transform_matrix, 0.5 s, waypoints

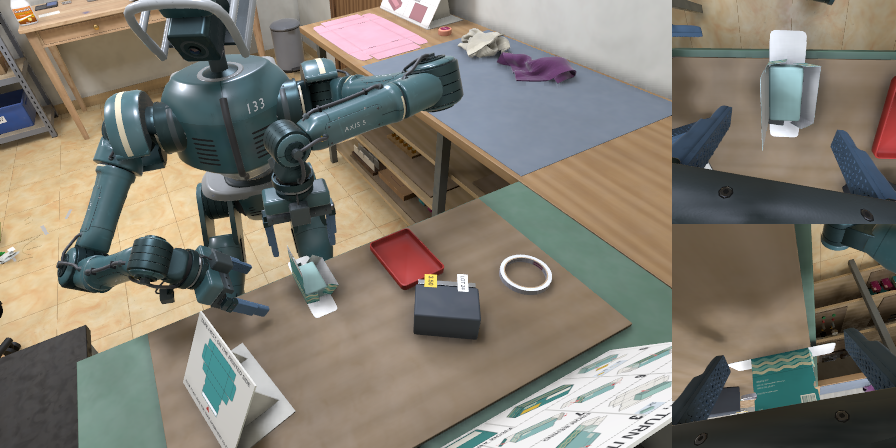R 414 -13 45, -15 65 -74, -98 -22 0, 110. L 405 102 127, 4 -3 -100, -3 100 -3, 96. Base. Camera 1005 97 693, -74 9 -66, 20 98 -9
right matrix: 0.163 -0.975 -0.148 0.414 -0.726 -0.220 0.652 -0.013 -0.668 0.001 -0.744 0.045; gripper: 0.110
left matrix: -0.999 -0.026 0.042 0.405 -0.027 0.999 -0.026 0.102 -0.041 -0.027 -0.999 0.127; gripper: 0.096
base: 0.000 0.000 0.000

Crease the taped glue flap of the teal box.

right matrix: 0.163 -0.975 -0.149 0.412 -0.727 -0.221 0.650 -0.020 -0.667 0.003 -0.745 0.045
left matrix: -0.975 -0.220 0.007 0.405 -0.220 0.975 0.001 0.096 -0.007 -0.001 -1.000 0.128
